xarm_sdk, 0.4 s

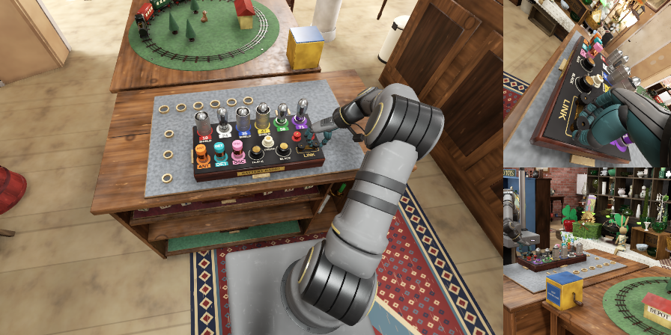R 496 -143 88, 0 0 -100, 37 93 -1, 19, tips 12 21 105, 18 53 106, 4 53 105. Base. Head -9 56. Camera 10 147 725, 55 -8 -83, -15 -99 0
arm.set_servo_cartesian([496.0, -142.7, 87.8, -179.7, 0.0, 158.2])
arm.set_gripper_position(200)
arm.move_thumb(12.2, 21.5, 104.7)
arm.move_index(18.2, 53.3, 106.0)
arm.move_middle(3.5, 52.8, 105.1)
base.move(0.0, 0.0, 0.0)
head.move(-8.6, 56.2)

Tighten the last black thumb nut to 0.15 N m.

arm.set_servo_cartesian([496.6, -142.8, 87.9, -180.0, -0.2, 102.1])
arm.set_gripper_position(42)
arm.move_thumb(14.1, 33.7, 101.8)
arm.move_index(17.8, 46.1, 103.9)
arm.move_middle(3.6, 50.8, 104.5)
base.move(0.2, -0.1, 0.0)
